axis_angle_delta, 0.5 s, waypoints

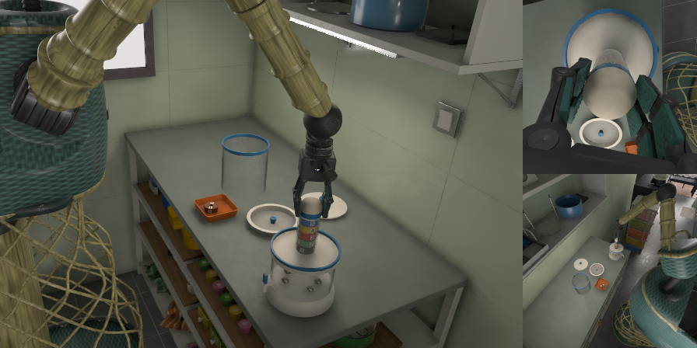R 646 -445 280, 0 0 -100, -95 32 0, 54. Base. Camera 162 -1319 884, 33 82 -47, 94 -33 7

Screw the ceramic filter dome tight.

position: 0.0 0.0 0.2; rotation: -0.75 0.31 0.58 0.7; gripper: 7.2
base: 0.0 0.0 0.0
